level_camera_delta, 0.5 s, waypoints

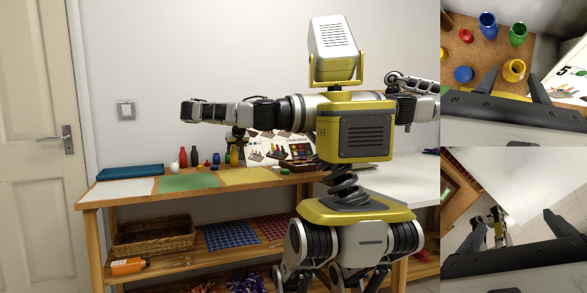R 716 109 1018, 0 100 0, 98 0 -22, 110. L 68 217 1256, -14 82 55, 97 0 24, 58. Base. Camera 301, -1 15 99, 100 4 0

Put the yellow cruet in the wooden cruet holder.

R500500500 L494533523500500500500 B500500500
